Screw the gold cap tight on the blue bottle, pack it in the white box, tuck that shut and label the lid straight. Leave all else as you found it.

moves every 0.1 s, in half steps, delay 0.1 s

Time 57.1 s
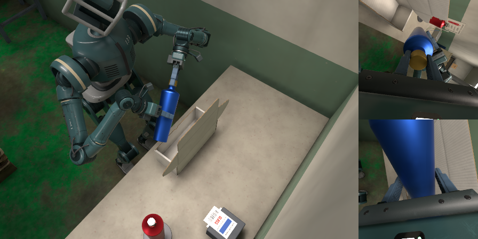C558 R479757416567573513567448447071e395766379 L485740443475554419485416449034e521760540

L499500499472554417500
L497498500472554417500
L499498499472554417500
L499498499471554418500
L499498499471556418500
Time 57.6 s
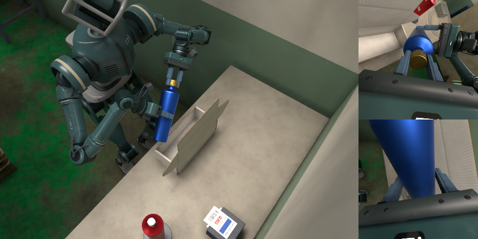C558 R479757416567573513567448447071e394765379 L486740443476554419413452494034e522757541

L497500500472556417500
L497500500474556418500
L497500500474556418500
L497500500474556418500
L497500500474556418500
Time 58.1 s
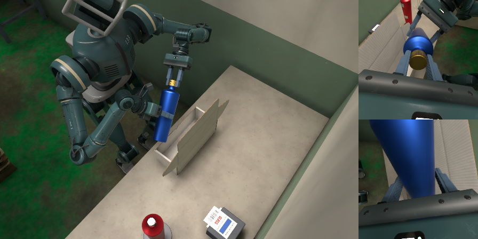C558 R479757416567573513567448447071e395766379 L486740443476553419415529544034e522756543

L497498500475556417500
L499500499475556417500
L499500499475556417500
L500500500474554418500
L499500501475554417500
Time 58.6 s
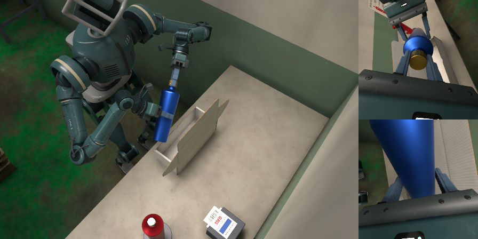C558 R479757416567573514567449447071e394766379 L485740442475553419491582556034e523754544

L497500500475556417500
L499500499475556417500
L499500499475554417500
L499500499475554417500
L499500499475556417500
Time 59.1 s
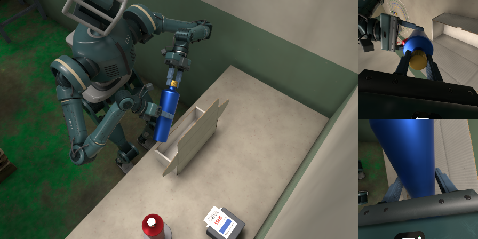C558 R479757416567573514567448447071e394766379 L485740442476553419574564520034e523752545

L499498499474556418500
L497498500475552422512
L497498500484532451500
L500500500493512483500
hold
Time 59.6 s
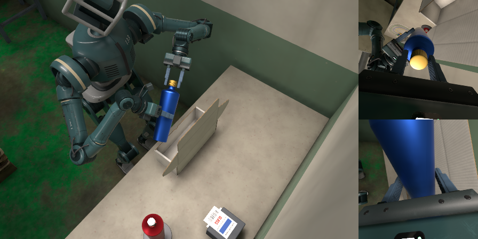C558 R479757416567573514567448447071e394766379 L485740442475553419597510477046e524751546

L500500500502496507500
L499500501509478535500
L499500501520458565500
L500500500523450579500
L500500500525448581500
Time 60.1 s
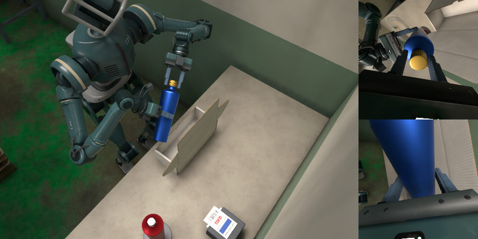C558 R480757416567573514567448447071e395766379 L485740442475552419591542499046e523752546

L500500500526448582500
L500498500525448583500
L500500500524446582500
L499500501525446581500
L499500501525448581500
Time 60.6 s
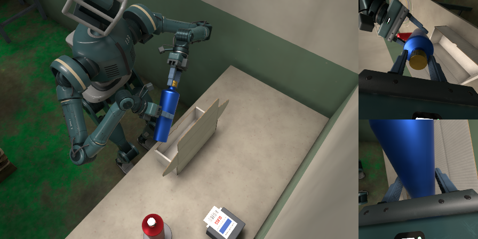C558 R480757416567573514567448447071e395766379 L485740442475552419526585547046e523753545

L500500500524448582500
L500500500525448583500
L500498500523450576500
L500500500514468547500
hold
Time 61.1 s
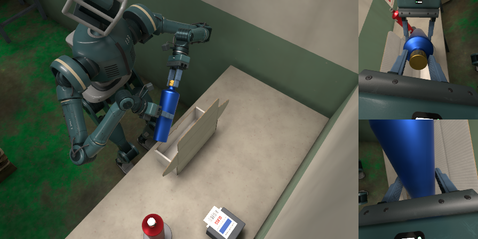C558 R480757416567573514567448447071e394766379 L485740442475553419444561556046e523755543

L499500501500500503500
L499498501500500500474
L500500500500500500500
hold
hold
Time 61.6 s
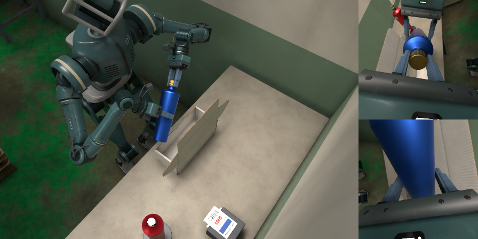C558 R479757416567573513567448447071e394766379 L485740442475553419441559556035e523755543

hold
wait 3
L497500500489522467500
L497500500479542433500
L499500499477550421500
L500500500477550424500
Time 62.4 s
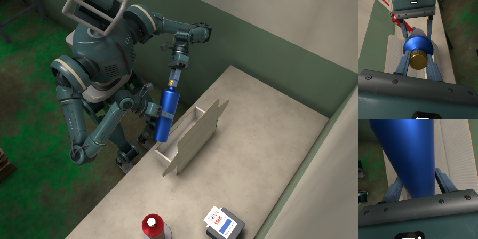C558 R479757416567573513567448447071e394766379 L485740442475552419458570558034e523755544

L500500500482540439500
L500498500486528456500
L499498499488524463500
L499500499488524465500
L500500500488522465500
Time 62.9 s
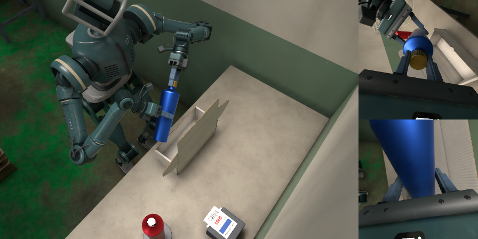C558 R479757416567573513567448447071e394766379 L485740442475553419529584546034e523753544

L500500500488522465500
L499498499486524464500
L499498499486524464500
L499498499486524464500
L497498500488522465500
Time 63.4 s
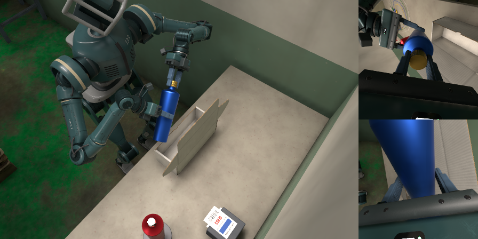C558 R480756416568573513566447447071e394766379 L485740442475553419563573528034e523752545

L497498500490518472500
L499500499492514482500
L499500499493512486500
R499500501500500500500 L499498501502498504500
hold
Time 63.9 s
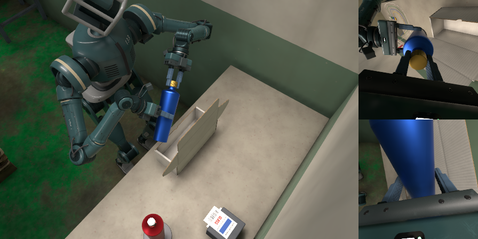C558 R480756416569572512565447446070e394766379 L486740442475553419579559515034e523752545

R501498499
hold
hold
L499498501499500501516
hold
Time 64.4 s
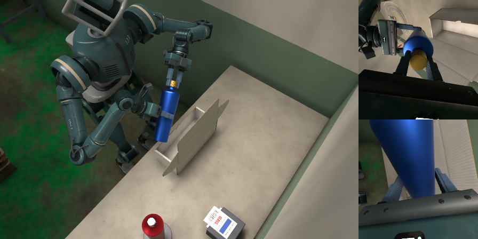C558 R480757416568572513566448446070e394766379 L485740442476554419577561518034e524752544

hold
hold
hold
hold
L503494508
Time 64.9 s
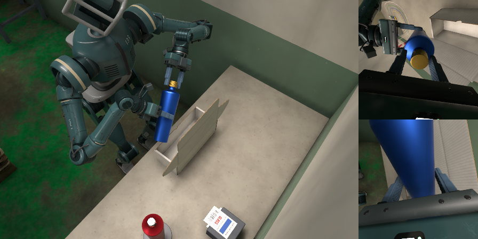C558 R480757416568572512566447446070e394766379 L485740442476553419577561517050e523752545

L509484526
L512476540502496504500
L517480541505492512500
R503502500499500501500 L521490534509486524500
R510514498495504509500 L524502524514478536500
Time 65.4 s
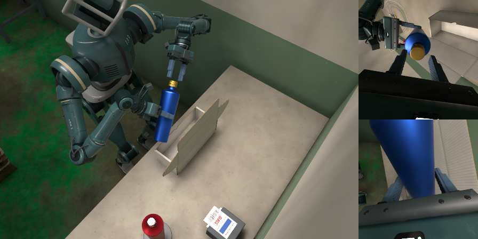C558 R480757416568572512566447446070e394766379 L489736450476554419572566522050e523749552

R518526497492506515500 L528510519518472546500
R525538496489510522500 L532514521520466553500
R532546494486512528500 L537516522522462560500
R538554493485514532500 L540518524525458568500
R541558493484514534500e565468514 L543518527528456570500
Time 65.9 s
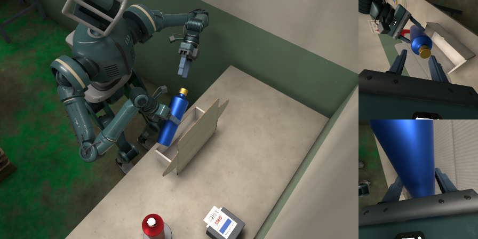C558 R485766415555584501570454446070e404763381 L496738455474556422530582548050e520748562

R541558493482514532500e563450510 L544518528530454572500
R536552492484512531500e559448512 L543518527531452570500
R531544492486510528500e553454515 L543520527531452567500
R524534494489510522500e545464518 L538518526529454563500
R518522497492508515500 L535516523528460556500
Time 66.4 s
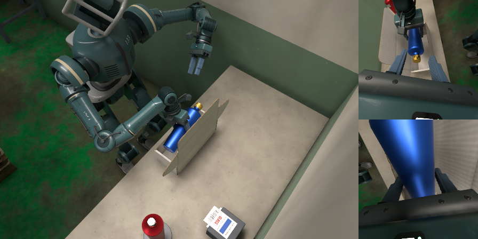C558 R497782412524595481575470442070e421752385 L509744464469559426447554565050e516745571

R511512499495504509500 L532512521526464549500
L528512517521468543500
L522510514516474536500
L518508513515478529500
L515506510511482523500
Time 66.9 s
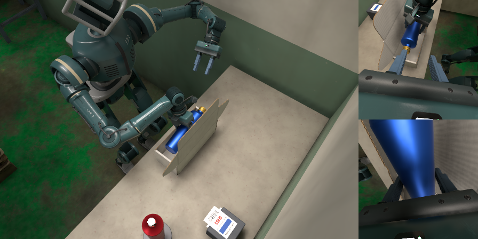C558 R499785412518596478575472440070e426750388 L517748468466560428415512551050e515742575

L510504506508488518500
L506502505506494511500
hold
L500500500
hold
hold
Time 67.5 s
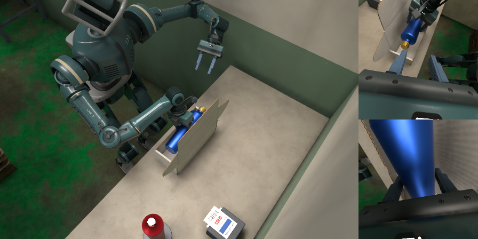C558 R499785412518596478575473440070e426750388 L519749470464561429410499544050e515742575

hold
hold
R501496501
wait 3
R499506499505500507500
R499520499511500515500e506494502
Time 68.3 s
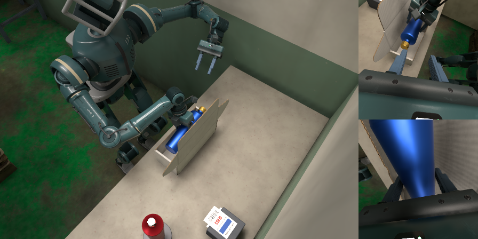C558 R499785412517596478576473440070e426750388 L519748470464561429410499544050e515742575

R500532497516502522500e513488506
R500538497519502524500e516494512
R500552500514502518500
R499566499508502509500
R499570501
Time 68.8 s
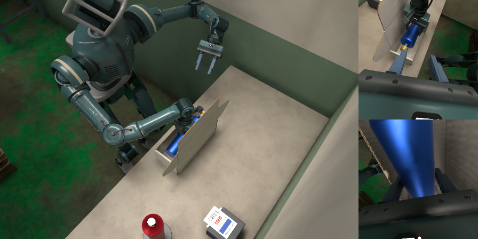C558 R499798412499600492578496437070e429750391 L519748470464561429410499544050e515742575

R499564501
R499548501
R500530500
R500524500
R500520500500500500513
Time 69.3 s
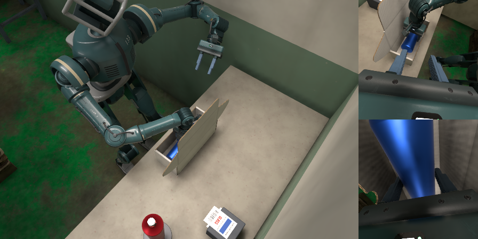C558 R499812411499600492577496437070e428757393 L519748470464561429410499544050e515742575

R500510500
R499502501
hold
hold
hold
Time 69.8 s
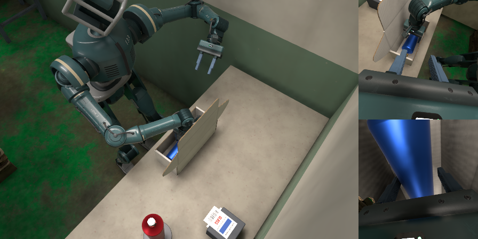C558 R499814412499600492577496437083e428758393 L519748470464561429410499544050e515742575

hold
hold
R500502500
R501504499
hold
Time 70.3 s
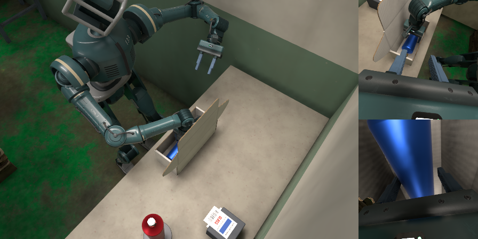C558 R499815412498600492577496437083e428758393 L519748470464561429410499544050e515742575

hold
hold
hold
R499474501
R499446501
R499420499
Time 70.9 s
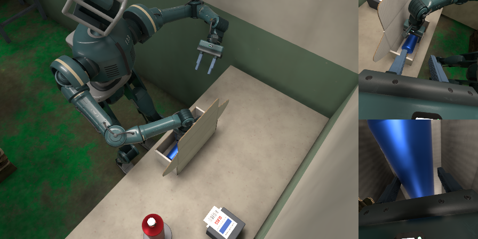C558 R499813412498600492577496437083e428757393 L519748470464561429410499544050e515742575

R497404497500500500495
R490396491501498496500e493462478
R478400480504498490479e472462462 L501502499
R456416459507498480500e432470438 L512508495505502497500
R439432439512496471474 L526518488512504492497
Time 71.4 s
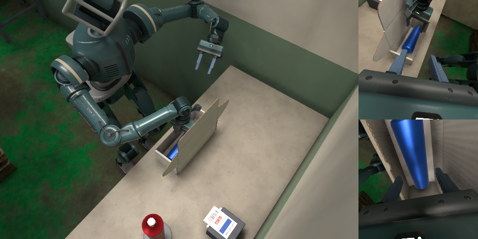C558 R496788410503600493578494437070e426747387 L519749470464561429410499544050e515742575

R433444425515496468500 L540528482519508487500
R434448418517496472488 L552536477525512484497
R445456409519496482500 L566544473530514481500
R457464398522498493500 L577550470533516478497
R466474390526498501500 L579550468534516477500
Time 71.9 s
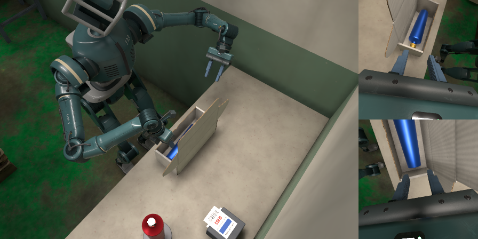C558 R479772390528596507577482439040e395745371 L531757465467577445415501552044e522745558

R475482390527498508500 L572546470530514478500
R488494404523500510500 L558542471523510483500
R504504426515500508500 L545540470515506489500
R517516454507500504500 L531534474508502494500
R523522477503500503500 L520526478
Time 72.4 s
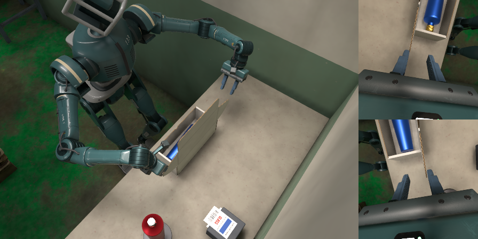C558 R474768363524593528578498437040e393741370 L548769456475592469422500562041e527743535

R515516492 L509514487500500497500
hold
R500500500
L500500500
R501504501500500500489 L500504500500500500492
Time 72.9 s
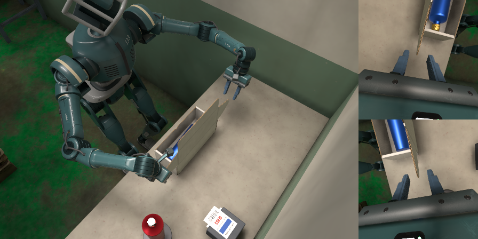C558 R477771360523593529578500437040e397741371 L551772453477593470422500563041e527743532

R502518504 L498512496
R503534508500502500482 L494522492500500500488
R504540511499504499500 L492528491
R503536508499504499479 L492528491500502500495
R502522504 L492526491
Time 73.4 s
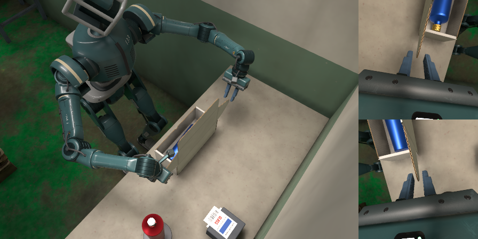C558 R478777362524593529577500436020e396744371 L550777452476593471422500563026e526745531

L494522492501500499480
L497514497
L500506500500500500500
hold
R501500501500502500500
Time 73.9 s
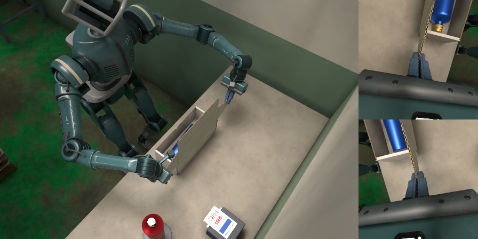C558 R478779362524593528576500436002e396745371 L549781451477593471423500563002e526747531

R498500506500508500500
R494500510500518500500 L500500500
R490500518500528500500 L495500503501492501500
R486500522500536500500 L488500505501482501500
R483500528499544499500 L482500508500472500500
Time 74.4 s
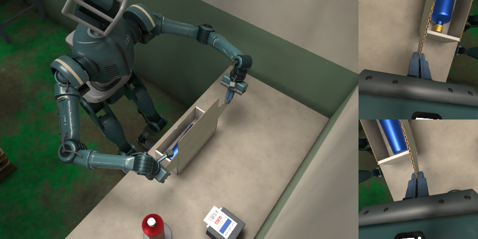C558 R476779364528593525567500426002e391747370 L548781451477593471421500561002e526747532

R482500532499550499500 L476500509500464500500
R485500538500554500500 L469500510499456501500
R490500539500556500500 L465500512500450503500
R493500542500556500500 L461500508500446503500
R494500543500556500500 L459500504500444503500
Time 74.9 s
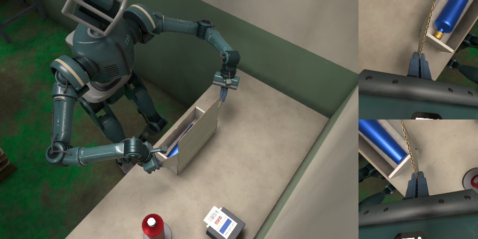C558 R472779372537593509526499403002e379748370 L542781454490593464404501529002e525749543

R500500543499556499500 L457502500499442501500
R505500542499556499500 L459502498500442500500
R510500540499556499500 L461502493499444501500
R511500539499556499500 L462502488500444503500
R515500537497554497500 L464502484499442501500
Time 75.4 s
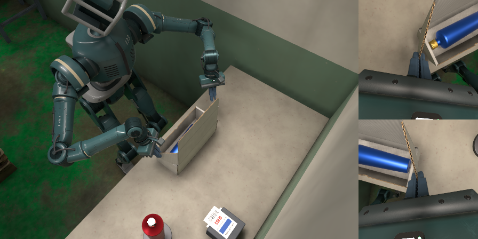C558 R472780383537592489472499404002e382750370 L531781454511592463403501475002e523751547

R519500536498554496500 L465502482499442501500
R520502531497550495500 L469502478499444501500
R516506527494542492500 L472504475497444500500
R504516520486524482500 L473506476496448499500
R492528515478506473500 L476508482494458498500
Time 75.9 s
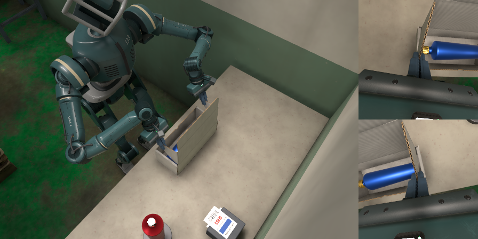C558 R476781391530591471430501429002e396754374 L522782449530591472429501429002e523754534

R485536511474498469500 L481514494487476488500
R484540512473496471500 L486522504477490477500
R486538509476494476500 L488528511476498473500
R488534508479490481500e472482489 L488526513478500473500
R497526513484488488500e505424470 L491522510481504476500
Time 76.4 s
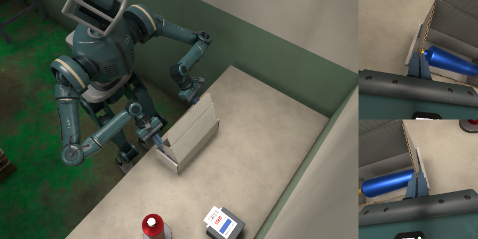C558 R473787394552570452430504429002e387761375 L517788448549580466445498416002e521761534

R496520510490490496500e532386467 L495516506487508478500e509478526
R490516496496494502500e532386475 L493512499489512479500e529428507
R488514492499496504500e513430488 L484508491490514484500e541390478
R491510495e504474496 L489510498494512489500e535372464
L502510507497506492500e522394472
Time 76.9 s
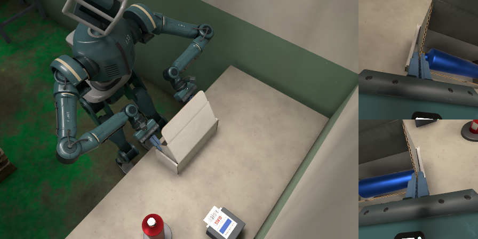C558 R472791394561559447433502425002e390740369 L515792450561564453441497419003e525750537

L506508508e508446485
L503506505501502499500
hold
hold
hold
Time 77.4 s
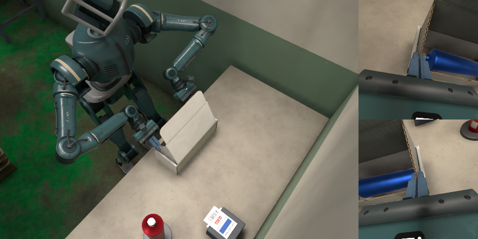C558 R471792394560560448433502425002e390739369 L516793451562561451438499421002e528735533

Re504488498 L500500500
hold
hold
hold
L500502500499500499514
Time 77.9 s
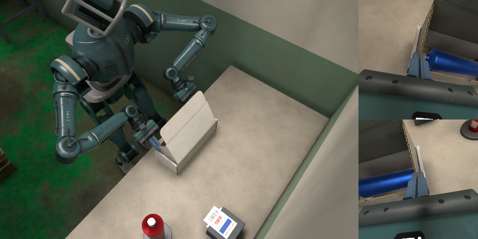C558 R471791394560561448433502425002e391738369 L516793451562562451439499421002e528735533

hold
hold
hold
L501500501
L492492509
L479480521501500501504
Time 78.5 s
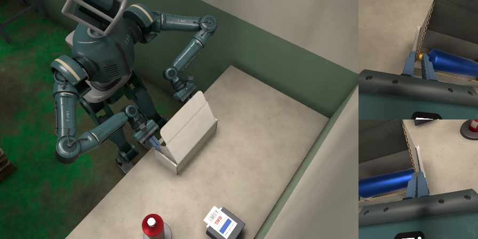C558 R471791394560561448433502425002e391738369 L516793451562561451439499421016e528736533

L480468522504506498500
L494460513505516497509
L513454503512530495500
L532448497517540493512e492436573
L543440493521550492500
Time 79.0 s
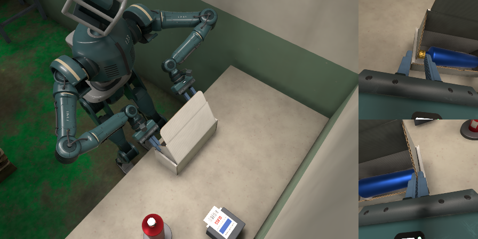C558 R471791394560561448433502425002e391738369 L514784455557563447429504429029e528729541

L548434491525556490514
L548432491523558489500e475442568
L548434491522556490500e476446548
L546438493522554490512e481452528
L545440494521554492500
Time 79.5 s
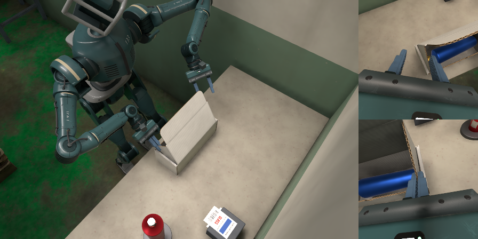C558 R471791394560561448433502425002e391738369 L526767453534571439406522474052e522713559

L542442495521552492511
L526448483519550490500
L505460470519546490500
L477478450517540493500
L453492432512534495505e509472417
